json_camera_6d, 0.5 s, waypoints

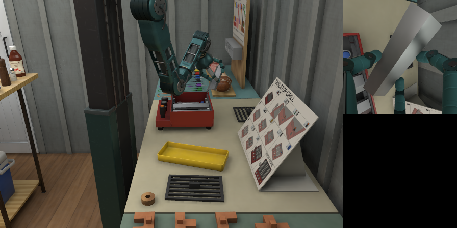R 230 -189 1524, 63 62 47, 69 -17 -70, 64, tips 0 -45 152, 35 20 151, -31 18 152. Base. Camera 627, -3 -92 -39
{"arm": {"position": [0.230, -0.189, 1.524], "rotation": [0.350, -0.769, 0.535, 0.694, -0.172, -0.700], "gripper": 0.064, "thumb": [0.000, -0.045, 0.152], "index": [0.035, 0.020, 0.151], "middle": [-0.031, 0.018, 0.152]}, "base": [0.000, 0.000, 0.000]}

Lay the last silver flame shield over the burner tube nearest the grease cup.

{"arm": {"position": [0.150, -0.170, 1.536], "rotation": [0.832, -0.492, 0.255, 0.432, 0.289, -0.854], "gripper": 0.049, "thumb": [-0.001, -0.028, 0.149], "index": [0.036, 0.012, 0.151], "middle": [-0.023, 0.006, 0.148]}, "base": [0.000, 0.000, 0.000]}
